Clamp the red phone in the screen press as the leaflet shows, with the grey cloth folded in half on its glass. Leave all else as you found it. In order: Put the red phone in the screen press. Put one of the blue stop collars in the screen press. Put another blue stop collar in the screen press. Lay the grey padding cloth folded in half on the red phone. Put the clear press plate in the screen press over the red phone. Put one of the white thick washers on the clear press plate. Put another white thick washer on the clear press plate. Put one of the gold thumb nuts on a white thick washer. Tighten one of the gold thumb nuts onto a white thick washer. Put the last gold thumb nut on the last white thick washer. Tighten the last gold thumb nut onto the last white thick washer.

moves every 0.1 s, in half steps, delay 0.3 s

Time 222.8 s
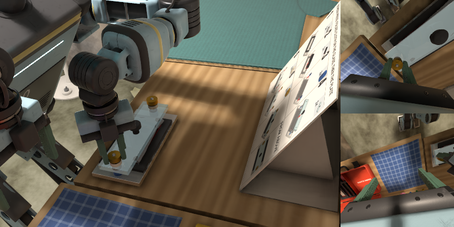C537 R431614361500600500543500590110e378583311 L457645404501600499595499532027e498593469

L502500500502522500500
hold
L502500500500506500500
hold
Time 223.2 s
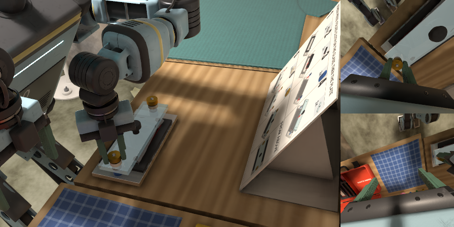C537 R431614361500600500543500590110e378583311 L457645404501600499597500522027e497593469

hold
L502496500
L500494500500502500500
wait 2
L500496500500500498519
hold
L500498500500502500500
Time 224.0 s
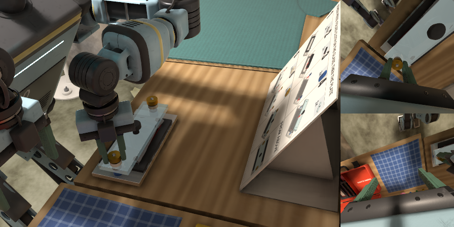C537 R431614361500600500543500590110e378583311 L457645404501600500598499521027e497593469

hold
hold
hold
hold
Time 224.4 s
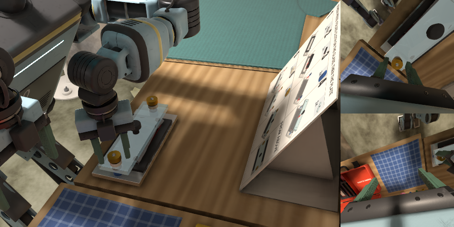C537 R431614361500600500543500590110e378583311 L457645404501600499598499521046e497593469

hold
L500480500500496500509
L502458500500492500525
L504440504500490500500
L508436510500486500508e502456512
L519444524500476500500e509462526
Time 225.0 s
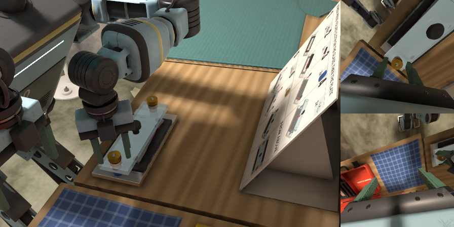C537 R431614361500600500543500590110e378583311 L458642404501600499597499522062e497591469

L531460537500470500506
L537470549500466500500
L539472553500466500506
L539472553500466500500
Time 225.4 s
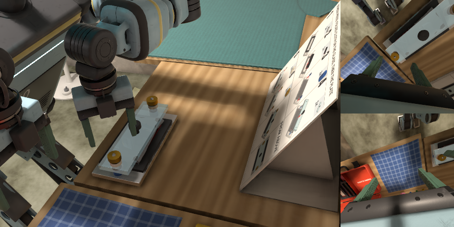C537 R431614361500600500543500590110e378583311 L460630408501600499593499536083e499584475

L539472553502466500506
L539472553502464500500
L541472553500464500506
L541472551500466500500e505482564
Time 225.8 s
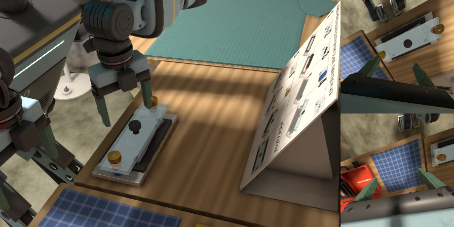C537 R431614361500600500543500590110e378583311 L468624418501600499583499556089e502582485

L541472549500466500506e503484564
L541472549500466500500e501488562
L541472547502468500503e499486560
L531480539502474500500e493474548
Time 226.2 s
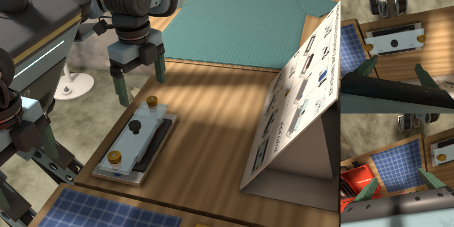C537 R431614361500600500543500590110e378584311 L477617431501600500563499578107e505578502

L521486528500482500500e491472538
L510490514500490500500e494484520
Le498494506
hold
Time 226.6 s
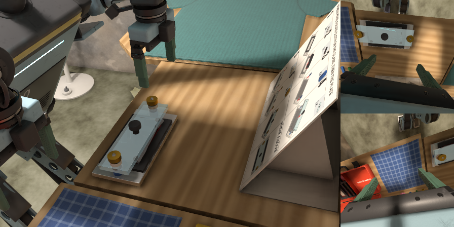C537 R431614361500600500543500590110e378583311 L484613440501600500546499589110e504575511

hold
hold
hold
hold
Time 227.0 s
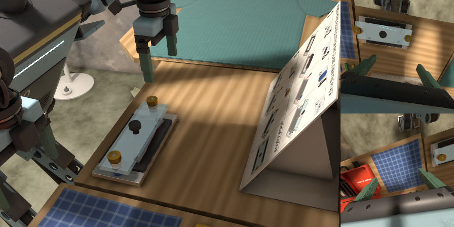C537 R431614361500600500543500590110e378583311 L485611442501600500542499591110e503572514

hold
hold
hold
hold
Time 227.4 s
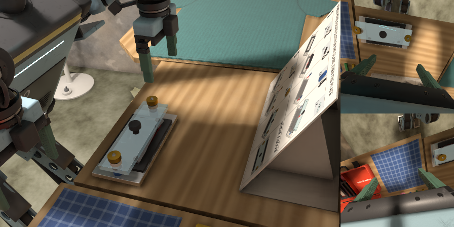C537 R431614361500600500543500590110e378583311 L485611442501600500542499591110e503572514

hold
hold
